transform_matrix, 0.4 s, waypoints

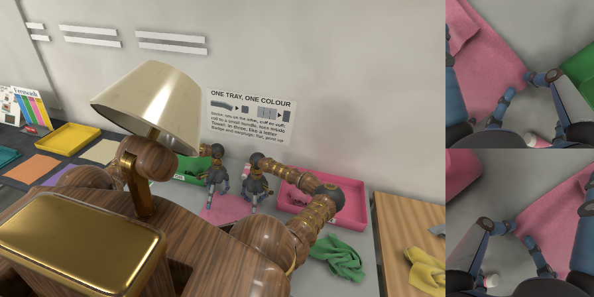R 739 -90 820, 0 0 -100, -25 97 0, 30, tips 0 -24 179, 145 0 158, 0 25 179, -146 0 157. L 727 125 820, -4 0 -100, -6 100 0, 30, tips 0 24 179, 146 0 157, 1 -25 179, -146 0 157. Base. Camera -243 -282 1908, 75 29 -60, 35 -94 -1
right matrix: -0.969 -0.247 0.002 0.739 -0.247 0.969 0.000 -0.090 -0.002 0.000 -1.000 0.820; gripper: 0.030; thumb: 0.000 -0.024 0.179; index: 0.145 0.000 0.158; middle: 0.000 0.025 0.179; ring: -0.146 0.000 0.157
left matrix: -0.997 -0.060 -0.043 0.727 -0.060 0.998 -0.002 0.125 0.043 0.000 -0.999 0.820; gripper: 0.030; thumb: 0.000 0.024 0.179; index: 0.146 0.000 0.157; middle: 0.001 -0.025 0.179; ring: -0.146 0.000 0.157
base: 0.000 0.000 0.000

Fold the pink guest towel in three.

right matrix: -0.969 -0.245 0.002 0.738 -0.245 0.969 -0.009 -0.085 0.000 -0.009 -1.000 0.817; gripper: 0.016; thumb: 0.000 -0.017 0.179; index: 0.146 0.000 0.158; middle: 0.000 0.018 0.179
left matrix: -0.997 -0.060 -0.044 0.727 -0.060 0.998 -0.001 0.120 0.044 0.002 -0.999 0.818; gripper: 0.018; thumb: 0.000 0.018 0.178; middle: 0.000 -0.019 0.179
